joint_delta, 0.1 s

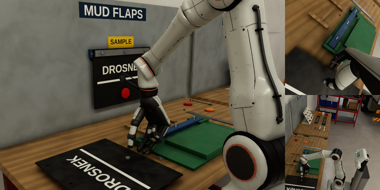R joints 15 10 116 -22 62 61, 519 -93 58, 0 54 -84, 0 -84 -54, 45, tips 21 33 176, 33 98 178, 9 101 178, -14 57 94, -30 55 84. Torso joints 508. Base. Camera -114 525 460, 68 -69 -23, -71 -70 1

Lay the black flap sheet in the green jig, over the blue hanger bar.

R501505503502490503494t500504500i500497500m500496500r500500499l501500500 B500500500
